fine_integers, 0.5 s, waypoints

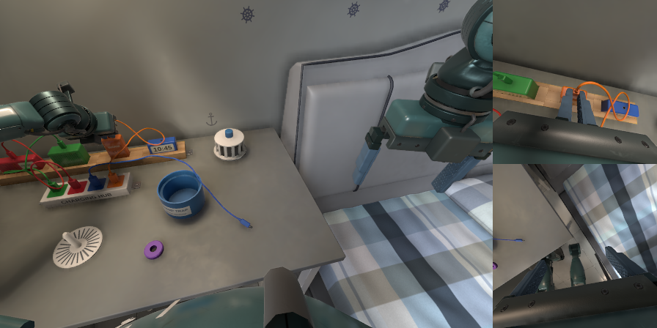R 369 -193 996, 0 0 -100, 0 -100 0, 110. L 559 470 878, 63 24 -74, 36 -93 0, 10. Base. Camera 111 11 1250, 71 10 -69, 14 -99 0
36931,-19270,99644,-31415,8,-3,11000,55878,46981,87778,-27624,-5162,-10773,1041,0,0,0

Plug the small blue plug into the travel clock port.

36925,-19272,99615,-31415,7,2,11000,55676,46952,88078,-27583,-5165,-10887,2341,-4,7,0
